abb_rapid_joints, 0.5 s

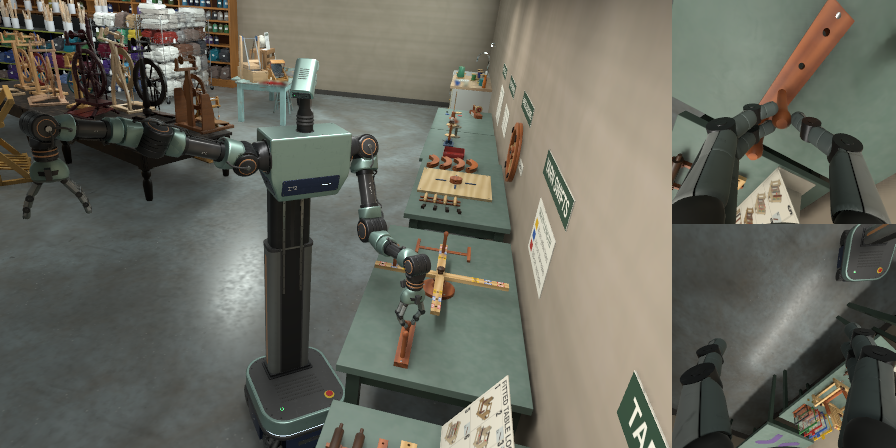R joints -16 113 24 -66 104 30, 262 -812 595, 0 0 -100, 0 100 0, 126, tips 0 -75 146, 12 74 147, -12 74 147. L joints 22 -2 76 -2 -98 -97, 538 218 128, 0 0 -100, 13 99 0, 15, tips 0 16 146, 12 -15 147, -12 -17 147. Torso joints 881. Base. Camera 1659 -660 1170, -81 40 -43, 43 90 5
T_ROB_R: MoveAbsJ [-15.6,113.1,23.5,-65.8,103.8,29.7], vmax, fine, tool0;
T_ROB_R: g_MoveTo 126.1;
T_ROB_R: Set_thumb [0.0,-74.9,145.6];
T_ROB_R: Set_index [11.5,73.6,146.7];
T_ROB_R: Set_middle [-11.5,73.6,146.7];
T_ROB_L: MoveAbsJ [22.3,-2.4,76.3,-2.1,-98.3,-97.1], vmax, fine, tool0;
T_ROB_L: g_MoveTo 14.7;
T_ROB_L: Set_thumb [0.0,16.1,146.1];
T_ROB_L: Set_index [11.5,-14.6,147.0];
T_ROB_L: Set_middle [-11.5,-16.8,146.6];
Set_torso [881.3];
Set_base [0.0,0.0,0.0];

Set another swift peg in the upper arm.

T_ROB_L: MoveAbsJ [22.5,-2.4,78.6,-2.1,-100.8,-97.2], vmax, fine, tool0;
T_ROB_L: g_MoveTo 0.0;
T_ROB_L: Set_thumb [0.0,-14.4,128.2];
T_ROB_L: Set_index [11.5,7.8,135.4];
T_ROB_L: Set_middle [-11.5,6.2,136.1];
